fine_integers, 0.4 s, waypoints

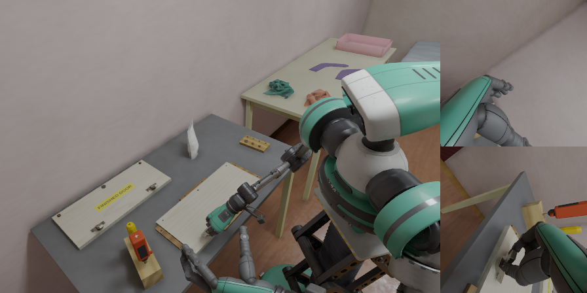R 446 -164 60, 31 -38 -87, 78 62 1, 4, tips 16 34 124, 16 60 125, 6 45 63, -10 43 56, -22 41 51. L 488 173 507, 14 -99 8, -99 -14 1, 96, tips 15 12 123, 21 -106 124, 4 -106 125, -13 -107 122, -28 -104 102. Base. Camera 530 468 970, -15 -77 -61, -98 21 -3
44600,-16392,5961,11540,23953,-2962,373,1583,3361,12414,1630,5974,12539,648,4494,6301,-976,4300,5576,-2180,4121,5076,48822,17339,50747,12571,-10739,13435,9600,1504,1196,12309,2111,-10564,12424,398,-10617,12530,-1256,-10691,12154,-2813,-10437,10222,0,0,0

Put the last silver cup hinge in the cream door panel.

44571,-16279,5366,11502,23882,-3014,41,1705,4336,12056,1752,4943,12180,642,4440,6360,-987,4322,5566,-2104,4043,5147,48818,17353,50746,12571,-10739,13434,9600,1502,1195,12310,2112,-10562,12425,399,-10616,12531,-1257,-10692,12153,-2814,-10436,10223,10,6,1
